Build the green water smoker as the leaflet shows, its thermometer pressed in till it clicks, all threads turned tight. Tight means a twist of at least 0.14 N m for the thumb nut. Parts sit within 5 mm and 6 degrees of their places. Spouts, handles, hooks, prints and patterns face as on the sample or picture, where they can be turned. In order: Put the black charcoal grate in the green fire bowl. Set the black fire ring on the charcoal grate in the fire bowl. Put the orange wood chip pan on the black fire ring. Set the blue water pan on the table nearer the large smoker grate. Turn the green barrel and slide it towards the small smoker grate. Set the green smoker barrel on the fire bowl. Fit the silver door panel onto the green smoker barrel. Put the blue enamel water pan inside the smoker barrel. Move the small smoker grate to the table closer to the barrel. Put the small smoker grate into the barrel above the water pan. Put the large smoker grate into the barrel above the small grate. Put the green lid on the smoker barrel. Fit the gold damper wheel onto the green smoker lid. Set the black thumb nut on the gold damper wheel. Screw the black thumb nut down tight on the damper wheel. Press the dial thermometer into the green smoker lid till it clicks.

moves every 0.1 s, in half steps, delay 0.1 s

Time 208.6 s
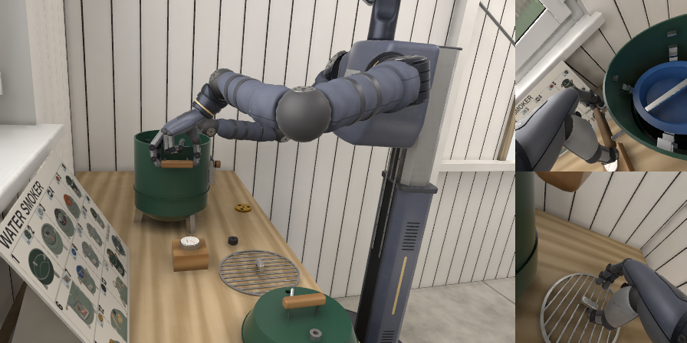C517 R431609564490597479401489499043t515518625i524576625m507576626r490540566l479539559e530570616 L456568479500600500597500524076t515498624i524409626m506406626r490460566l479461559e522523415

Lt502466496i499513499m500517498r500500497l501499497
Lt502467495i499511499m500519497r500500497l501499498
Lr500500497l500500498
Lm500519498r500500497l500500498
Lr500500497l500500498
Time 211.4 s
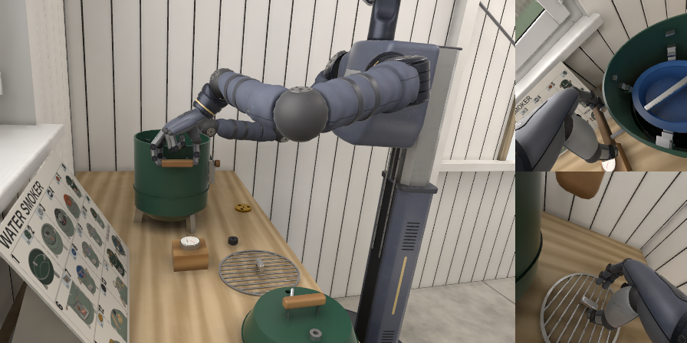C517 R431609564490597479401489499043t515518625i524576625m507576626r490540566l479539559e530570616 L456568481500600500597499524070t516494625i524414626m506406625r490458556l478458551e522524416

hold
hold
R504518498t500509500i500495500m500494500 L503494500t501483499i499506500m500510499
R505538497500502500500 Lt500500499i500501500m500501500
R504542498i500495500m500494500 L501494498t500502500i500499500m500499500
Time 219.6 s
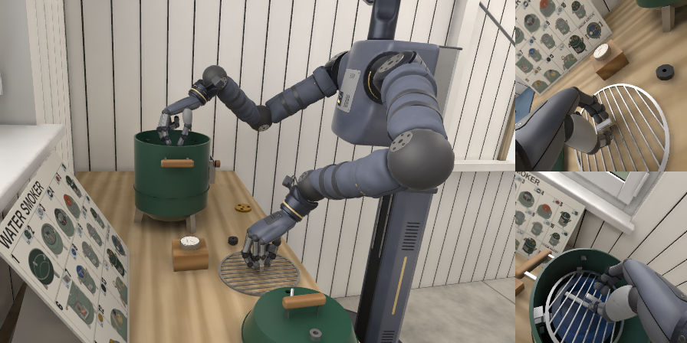C517 R448562513499597477407491463022t514530625i524567625m506566626r490542557l478542552e507556595 L512618451500600500595500532019t515471624i524437625m507438625r490460566l479461560e566534392

R577450535507490501500 Lt499496500i500504500m500502500
R588474541507488501500r500500503l501498504 Lt499496500i500504500m499499500
R592494545506488499500r500500502e521506553 Lt500496500i500504500
R592514545506488499500r500500502l501499503 Lt500496500i500499500m500499500
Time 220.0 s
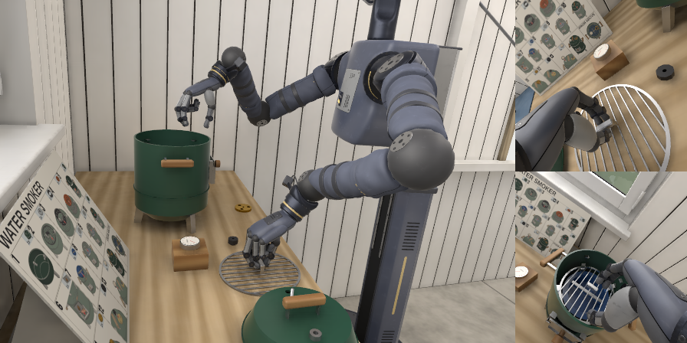C517 R463550521499598481410491457046t515516624i524578625m506577626r490540563l478540556e507553602 L512618451500600500595500532011t515467624i524441625m507440625r490460566l479461560e566534392

R589528542508486499500r500500502 Lt501495499i499503499m500504499r500500499l500500499
R584544543508486499500 Lt501489496i498507497m500507497r500500497l500500497
R578556541508486499500 Lt502483493i498510496m499509496l501500497
R568570537507486501500 Lr500500497
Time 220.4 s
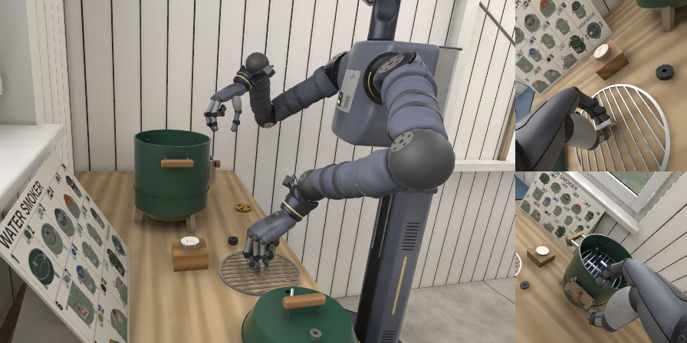C517 R482556531500599486415492448047t515516624i524578625m506577626r490540566l479539559e515557615 L512618451500600500595500532008t515465624i523442625m506441625r490460565l479461559e566534392

R557580534507486501500 Li499509497m500508497r500500497l501499497
R544588531507486501500 Lr500500497
R532594527507486501500 Lr500500497l500500498
R522598521507488501500 Lr500500497l500500498
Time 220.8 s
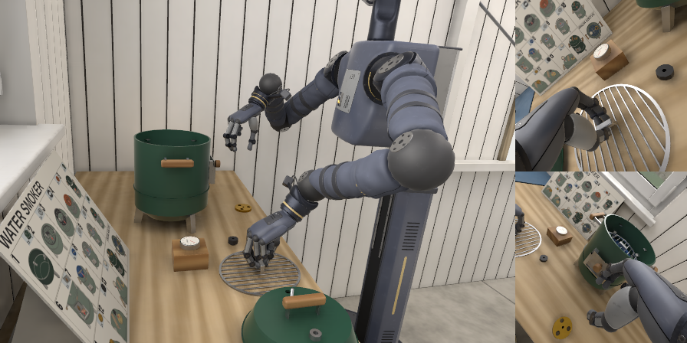C517 R495575539500600492422495438047t515516624i524578625m506577626r490540566l479539559e534562631 L512618451500600500595500532007t515464624i524443625m507442625r490460560l479460555e566534392

R513602516507490501500
R505602512504490501500 Lr500499498l500499498
R504600511504492501500
R504592508504494501500
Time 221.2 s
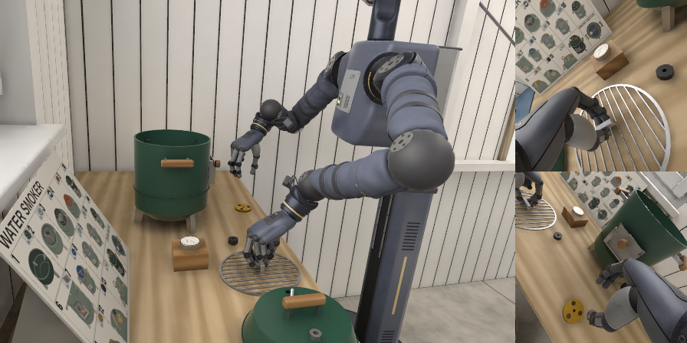C517 R498595543500600497427497432047t515516624i524578625m506577626r490540566l479539559e543564635 L512618451500600500595500532007t515465624i524443625m507442625r490460558l479460553e566534392

R502582507503494500500 Lr499499499l500499499
R503562505502496501500
R505542504
R503520500 Lr500498499
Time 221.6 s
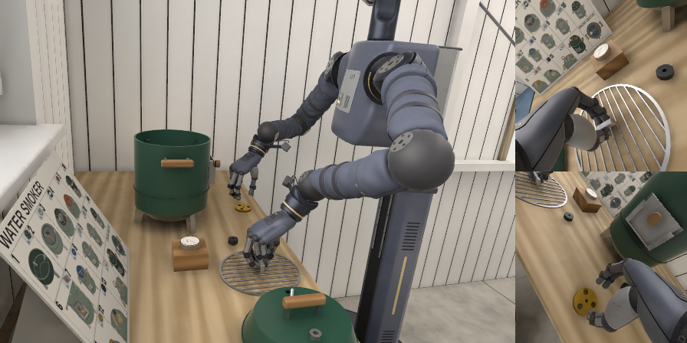C517 R498612544499600499430499429047t515516624i524578625m506577626r490540566l479539559e549566636 L512618451500600500595500532007t515465624i524443625m507442625r490459557l478458551e566534392

R500506500500500500500
hold
hold
Rt500492500i500508500m500509500 L500472500
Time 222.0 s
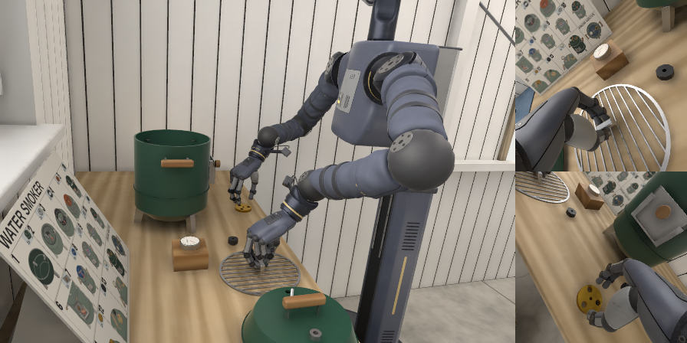C517 R499615544499600499430499429047t515516624i524578625m506577626r490540566l479539559e550567635 L512618451500600500595500532007t515465624i524443625m507442625r490457556l478458551e566534392

Rt500487500i500513500m500513500 L497444500
Rt500489500 L490418497
L481400495
L467394493e503452490
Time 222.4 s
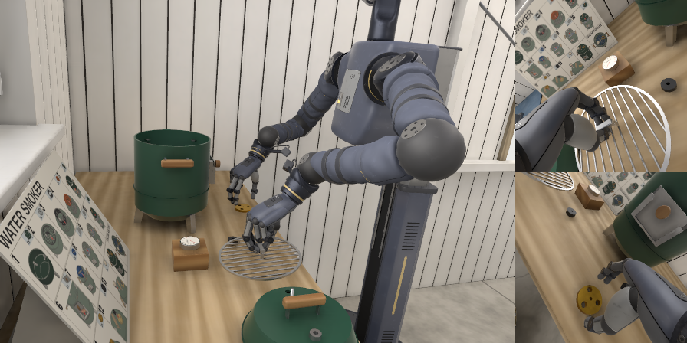C517 R499615544499600499430499429071t515504624i524590625m507590626r490540566l479539559e550567635 L511604450500600500595500532007t515464624i524443625m507442625r490457556l478458551e568529391

L455398492
L445404491
L437410492
L429414496
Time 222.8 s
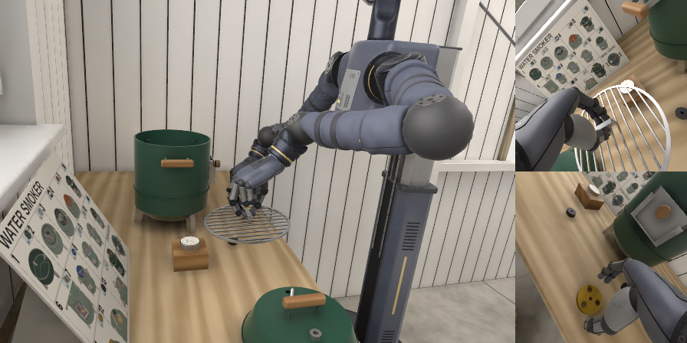C517 R499615544499600499430499429072t515503624i524590625m507590626r490540566l479539559e550566635 L501583449500600500595500532007t515464624i524443625m507442625r490457556l478458551e568520389

L424418497
L421422502
L416426508e434486521
L414430517e426486527
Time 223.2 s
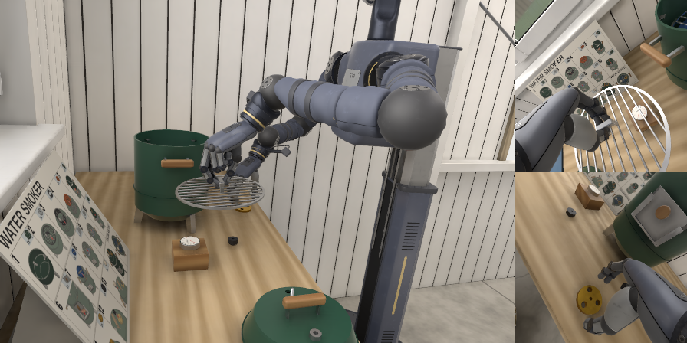C517 R499615544499600499430499429072t515503624i524590625m507590626r490540566l479539559e550567635 L481564449500600500595500532007t515464624i524443625m507442625r490457556l478458551e555517392

L414434525e418484536
Re496498502 L417438538
L421440549
L429446564499498502500
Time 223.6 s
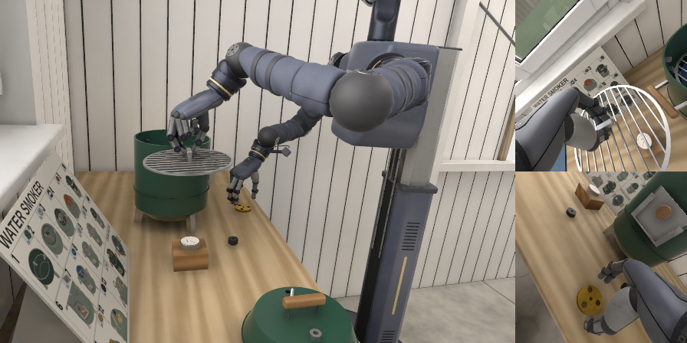C517 R498615544499600499430499429072t515503624i524590625m507590626r490540566l479539559e549567635 L465551455500600500595500532007t515464624i524443625m507442625r490457556l478458551e542514398

L441456578
L451462591
L461472600
L475482606
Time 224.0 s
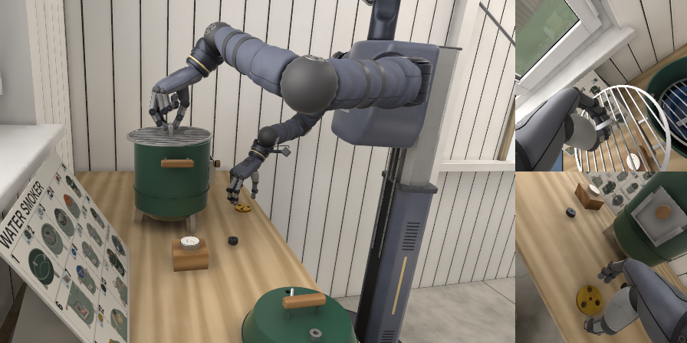C517 R499615544499600499430499429072t515503624i524590625m507590626r490540566l479539559e549566635 L452543472500600500595500532007t515464624i524443625m507442625r490457556l478458551e523511412

L486492608
L493504609e452494580
L496516606e458496582
L495528594
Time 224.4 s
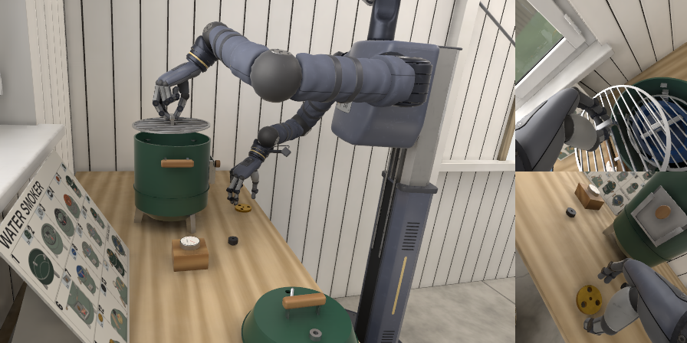C517 R499615544499600499430499429072t515503624i524590625m507590626r490540566l479539559e549566635 L449543499500600499595500532007t515464624i524443625m507442625r490457556l478458551e508509435

L494536580
L490536554
L489530530
L494518511
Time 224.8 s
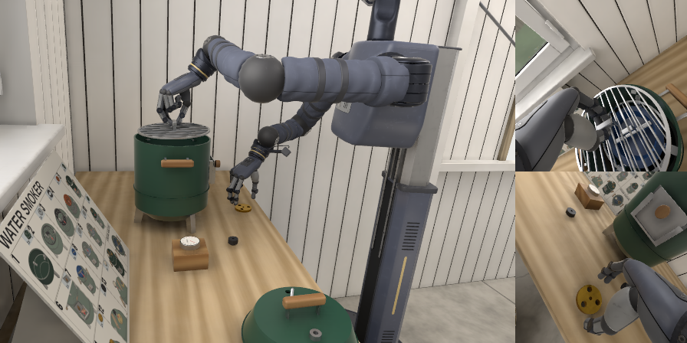C517 R498615544499600499430499429072t515503624i524590625m507590626r490540566l479539559e549566636 L446551511500600499595500532007t515464624i524443625m507442625r490457556l478458551e504513446

hold
hold
hold
L502510501499498504500
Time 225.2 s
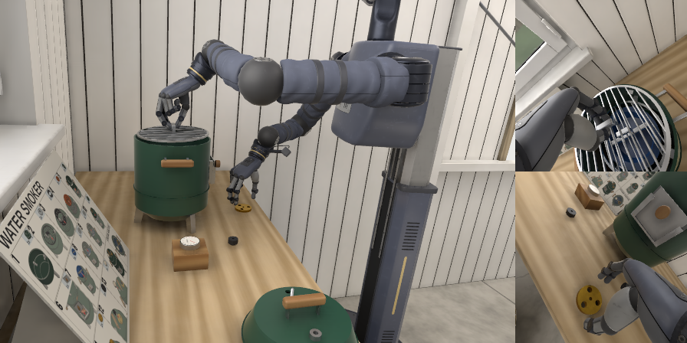C517 R499615544499600499430499429072t515503624i524590625m507590626r490540566l479539559e549566636 L446551512500600500595500532007t515464624i524443625m507442625r490457556l478458551e504513447

L503522503498498509500
L503528503
L502524501
L500522500
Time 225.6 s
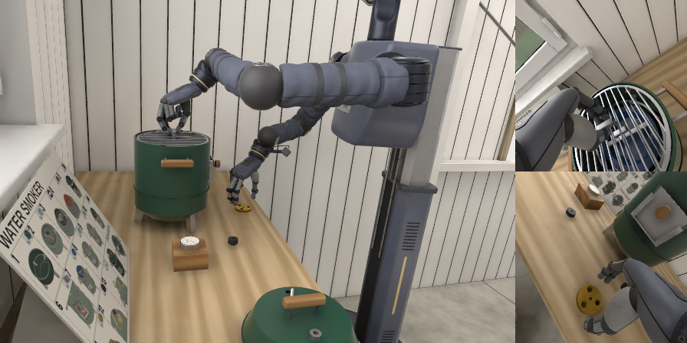C517 R499615544499600499430499429072t515503624i524590625m507590626r490540566l479539559e549566636 L446556512496600499594504533007t515464624i524443625m507442625r490457556l478458551e504516446

L500518500
L501512498
hold
hold
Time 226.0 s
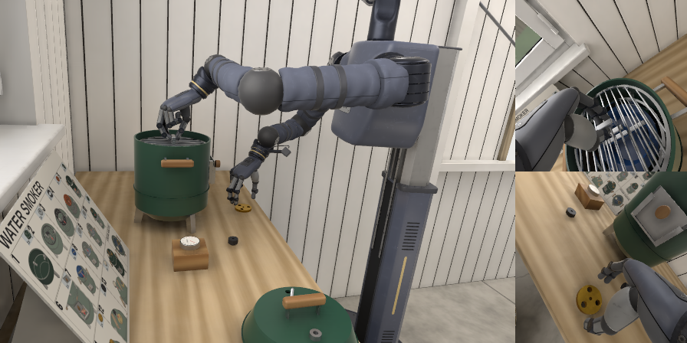C517 R499615544499600499430499429072t515503624i524590625m507590626r490540566l479539559e549566636 L446560512496600499594504533007t515464624i524443625m507442625r490457556l478458551e504518446

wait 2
Lt501488496i499507498m499507497
L500496500t500496499i500502499m500502499
Lt500501500i500499500m500499500
L502492501t500502500i500498500m500498500
L502472501t500503500i500497500m500497500e498478499
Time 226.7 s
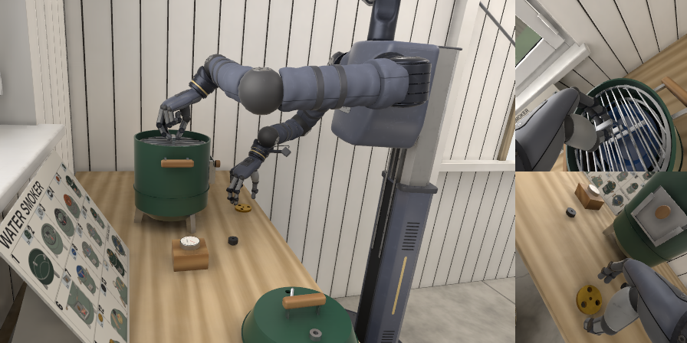C517 R499615544499600499430499429072t515503624i524590625m507590626r490540566l479539559e549566636 L446559512496600499594504533011t515467624i524441625m507440625r490457556l478458551e504518446

L504452495500504500500t500504500i500496500m500496500
L521446471498520499500t500511500i500487500m500488500r500502504l501502502
L540452442498534499500t500511500i500487500m500488500r500501503l501502503
L552472421500538500500t500509500r500502506l500502506
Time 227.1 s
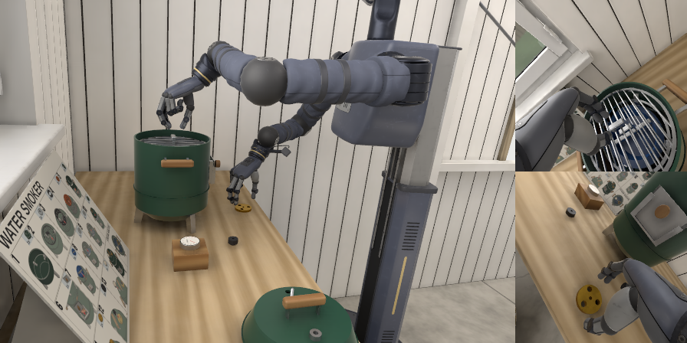C517 R499615545499600499430498429072t515503624i524590625m507590626r490540566l479539559e549566636 L449550508496600498597504524027t515474624i524432625m507432625r490458558l479460552e505513442

L560496412501538498500i499496500r500500504
L561514413500536497500r500500504e574508388
L561522416500534497500m499499500r500500502l501500502e585508394
L561526416500532497500r500500502e595508400
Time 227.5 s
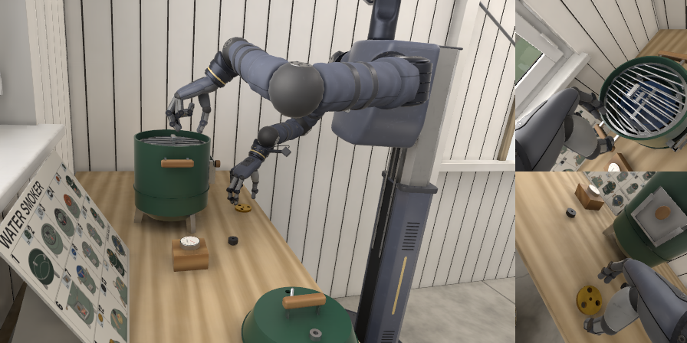C517 R499615544499600499430499429072t515503624i524590625m507590626r490540566l479539559e549566636 L464550488496600500600504493040t515481624i523426625m507426625r490459564l478461558e523514412

L560528415498530499500l500500502
L560532415500530500500r500501501l500500501
L559532416501528498500r500501501
L559534416500528497500
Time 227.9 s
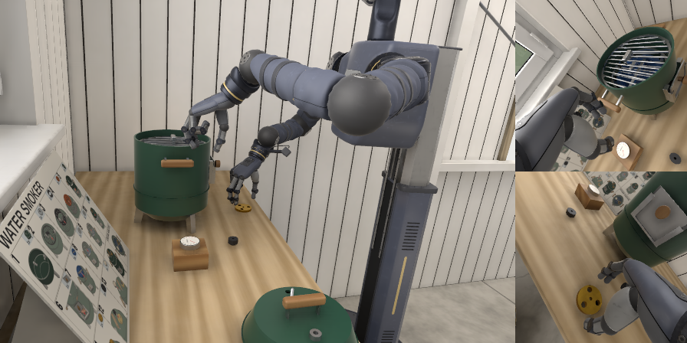C517 R499615544499600499430499429072t515503624i524590625m507590626r490540566l479539559e549566636 L476556471496600500596503473040t515481624i523426625m506425625r490459565l478461560e541516398

L559536419498528499500
L559536419498528499500
L559536416500528497500
L559538416501528498500
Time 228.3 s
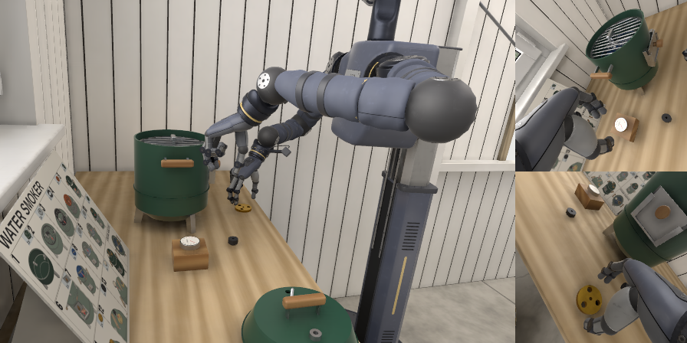C517 R499615544499600499430499429072t515503624i524590625m507590626r490540566l479539559e549566636 L489564454497600500588502453040t515481624i523426625m506425625r490460566l479461560e567514388

L557538418500528500500
L557538418498528499500
L557540418498528499500
L558540421498528499500
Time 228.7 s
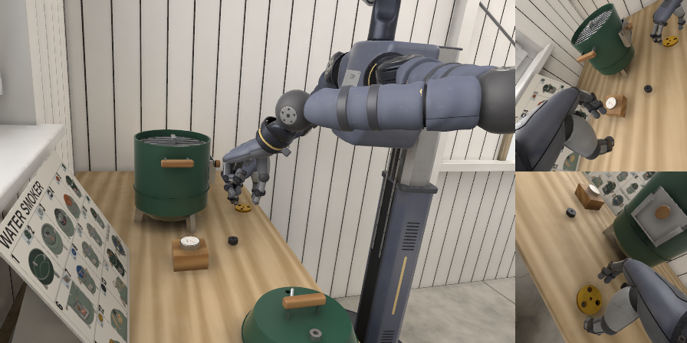C517 R499615544499600499430499429072t515503624i524590625m507590626r490540566l479539559e549566636 L502572436498600501577502436040t515481624i523426625m506425625r490460566l479461560e589508387

L558540421498528499500
L559540419500530500500
L557540418500530500500
L556540419498530499500e523504503
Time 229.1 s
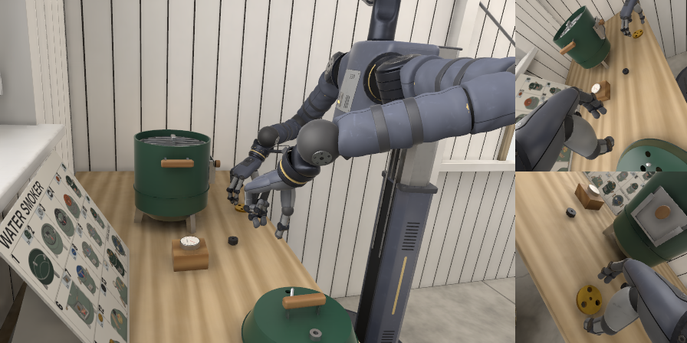C517 R499615544499600499430499429072t515503624i524590625m507590626r490540566l479539559e549566636 L516582416498600501560502420040t515481624i523426625m506425625r490460566l479461560e601503389

L556540422498530499500e512510502
L551536428500530500500e500504500
L546532437498530499500e491502498
L535526454498526499500
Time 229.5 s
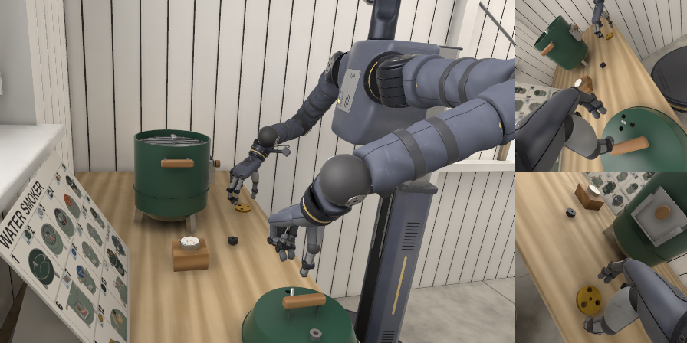C517 R499615544499600499430499429072t515503624i524590625m507590626r490540566l479539559e549566636 L527589402499600501544502410040t515481624i523426625m506425625r490460566l479461560e603504389

L521516468498520499500
L511508483498512499500
hold
hold
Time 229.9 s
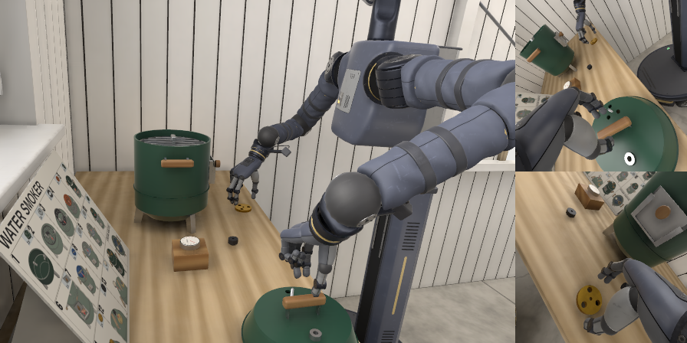C517 R499615544499600499430499429072t515503624i524590625m507590626r490540566l479539559e549566636 L531592396500600501532501405040t515481624i523426625m506425625r490460566l479461560e601505389

hold
L499522502t500496500i500505500m500505500
L499544502
L497548500t500496500i500505500m500505500
L497538500t500497500i500505500m500505500
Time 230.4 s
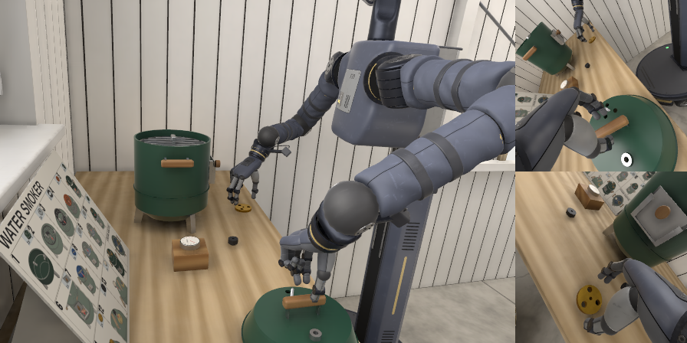C517 R499615544499600499430499429072t515503624i524590625m507590626r490540566l479539559e549566636 L531597396500600500532500405033t515478624i523430625m506429625r490460566l479461560e599506388

L500522500t500497500i500505500m500505500
Lt500497500i500505500m500505500
Lt500497500i500505500m500505500
Lt500496500i500505500m500505500
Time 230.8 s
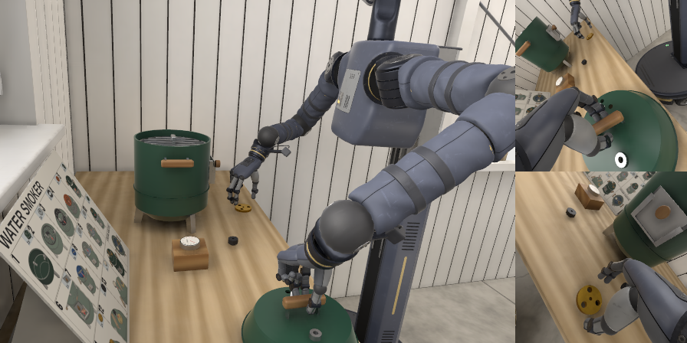C517 R499615544499600499430499429072t515503624i524590625m507590626r490540566l479539559e549566636 L531602396500600501532501405024t515474624i523436625m506435625r490460566l479461560e596507388

Li500501500m500501500
Lt500496500
Lt500496500m500499499
Lt500496500
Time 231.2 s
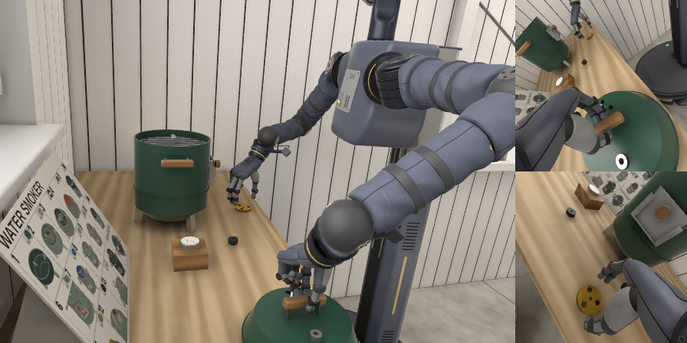C517 R499615544499600499430499429072t515503624i524590625m507590626r490540566l479539559e549566636 L531602396500600500532500405017t515470624i523438626m506437626r490460566l479461560e596507388

Lt500501500i500501500m500501500
Lt501491497i499506498m500506498r500500499l500500499
Lt502480493i499511496m500511496r500500497l501500497
Lt503473489i498514495m500513494
L500494500r500500497l501499497
L499474502m499513494r500500497
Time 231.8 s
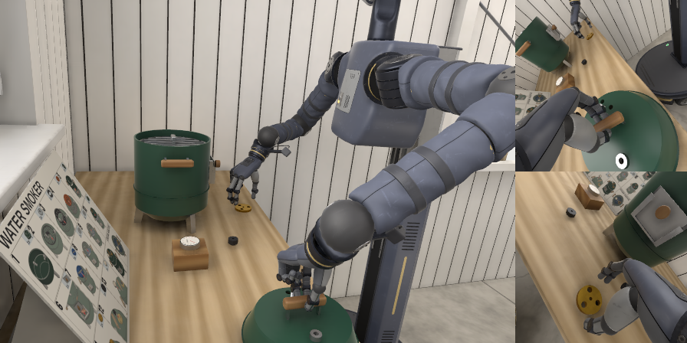C517 R499615544499600499430499429072t515503624i524590625m507590626r490540566l479539559e549566636 L531602396500600500532500405013t515467624i524440625m507439625r490460563l479461557e596507388

L496448505l500500498
L490422518r500500497l500500498
L480404530
R502500501 L469402544r500499497l500499498
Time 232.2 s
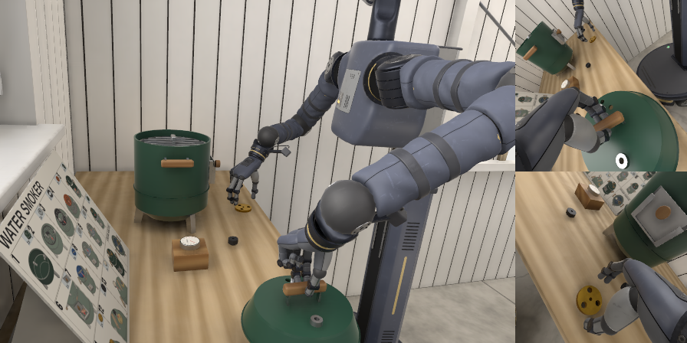C517 R499615544499600499430499429072t515503624i524590625m507590626r490540566l479539559e549566636 L530593397500600500532501405012t516466624i523439625m507439625r490460560l479460554e600505388

L460410555
L456420562
L454424566r499499499l500499499
L451430569
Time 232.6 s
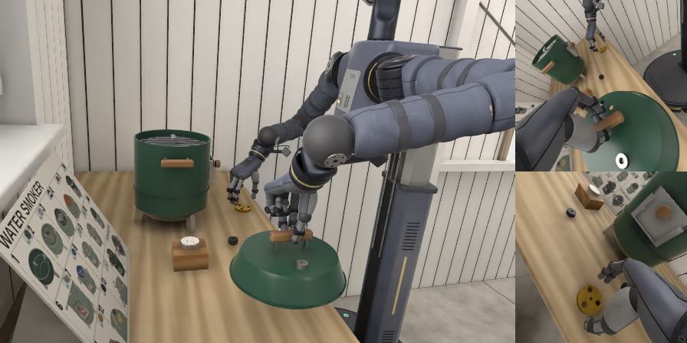C517 R499615544499600499430499429072t515503624i524590625m507590626r490540566l479539559e549566635 L522574408500600500532500405012t516466624i523439625m507439625r490459557l479459552e601504389

L450434573
L448436576r500498499l500499499
L446438575
L446442575
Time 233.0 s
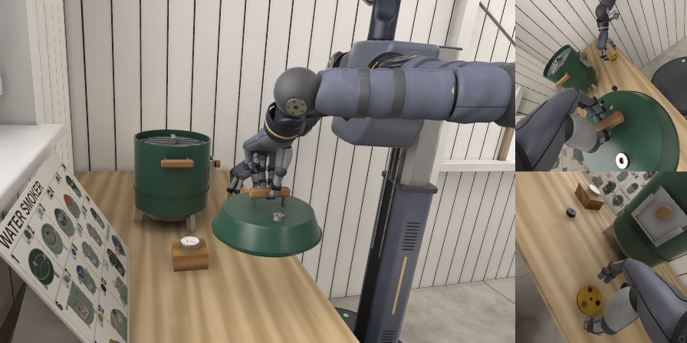C517 R499615544499600499430499429072t515503624i524590625m507590626r490540566l479539559e549566635 L511560424500600500532500405012t516466624i523439625m507439625r490458556l478458551e592507387

L446444578
L445446579e417506504
Re501496498 L445448579e411500510
L444452581e408496515
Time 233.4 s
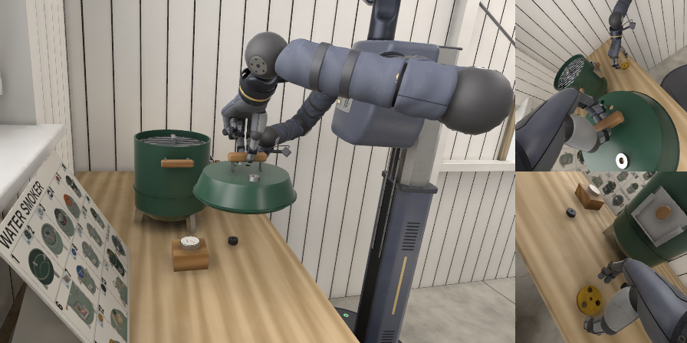C517 R499615544499600499430499429072t515503624i524590625m507590626r490540566l479539559e550566635 L497547442500600500532500405012t516466624i523439625m507439625r490457556l478458551e570509388

L444454581e404494522
L443456582
L444458584
L443462585
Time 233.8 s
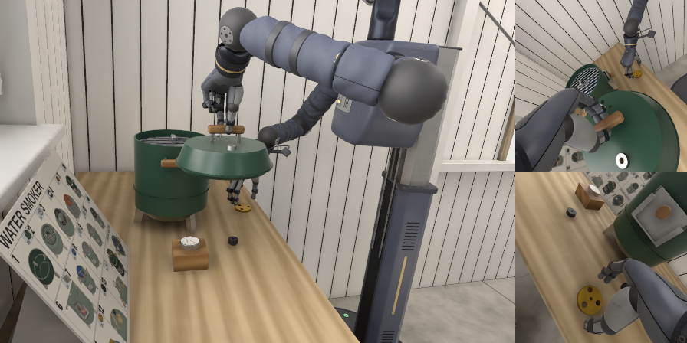C517 R499615544499600499430499429072t515503624i524590625m507590626r490540566l479539559e549566635 L485539458500600500532500405012t516466624i523439625m507439625r490457556l478458551e554508392

L443464585
L442470587e415482557
L442474587e421476562
L442480587e428480565
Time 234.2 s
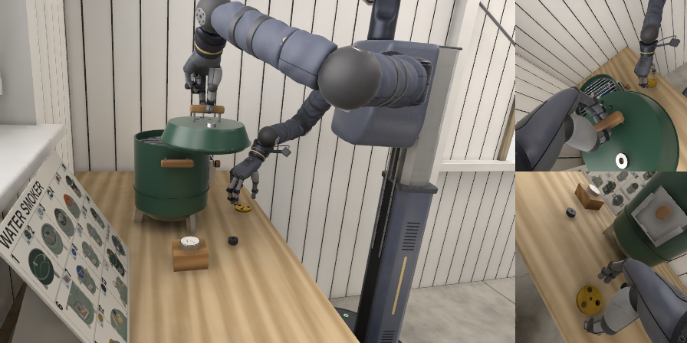C517 R499615544499600499430499429072t515503624i524590625m507590626r490540566l479539559e550566635 L472532476500600500532500405012t516466624i523439625m507439625r490457556l478458551e534506403

Re499502502 L440484588e430486572
L439492587e435486576
L440500585
L446512578
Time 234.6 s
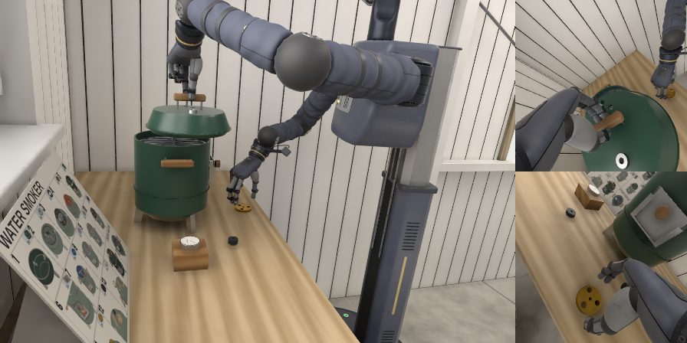C517 R499615544499600499430499429072t515503624i524590625m507590626r490540566l479539559e549566636 L457529497501600500532500405012t516466624i523439625m507439625r490457556l478458551e515501423

L454514568
L465516552
L478512533
L489506514
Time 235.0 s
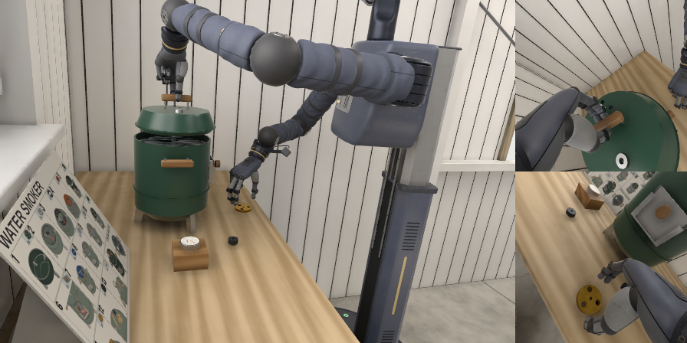C517 R499615544499600499430499429072t515503624i524590625m507590626r490540566l479539559e549566636 L448532510500600500532500405012t516466624i523439625m507439625r490457556l478458551e509502433

hold
hold
L503494500
hold
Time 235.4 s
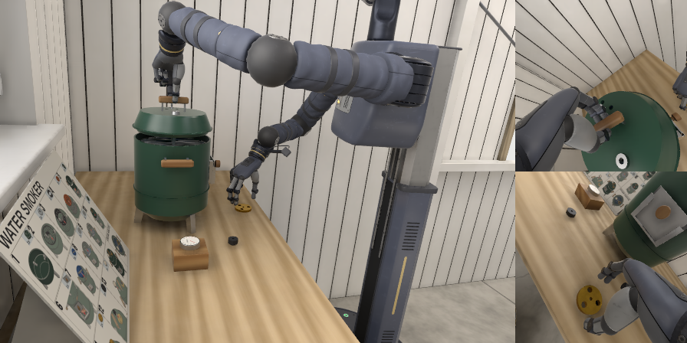C517 R499615544499600499430499429072t515503624i524590625m507590626r490540566l479539559e549566636 L446534512500600500532500405012t516466624i523439625m507439625r490457556l478458551e508503436

hold
hold
L503494500
hold
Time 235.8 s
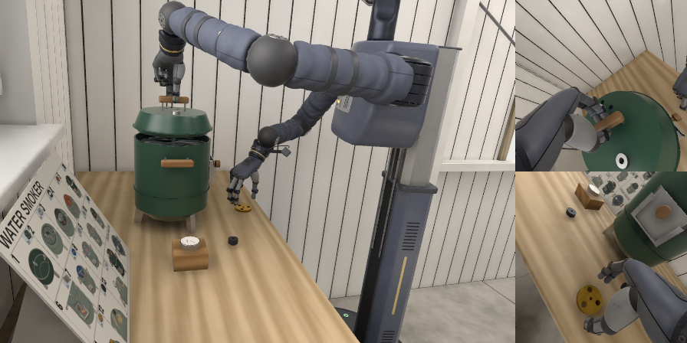C517 R499615544499600499430499429072t515503624i524590625m507590626r490540566l479539559e549566636 L446534512500600500532500405012t516466624i523439625m507439625r490457556l478458551e508503436

hold
hold
L501514498503500500500
L501530498504502501500
